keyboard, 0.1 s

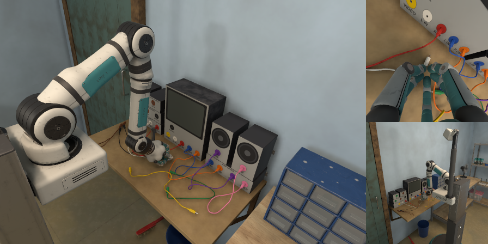R -36 799 895, 45 73 51, 56 21 -80, 15, tips 0 -16 147, 15 -5 146, 9 12 146, -9 13 146, -14 -4 146. Base. Camera 853, 4 55 83, 100 -7 0

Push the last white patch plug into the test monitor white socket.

> d5 f1 w6
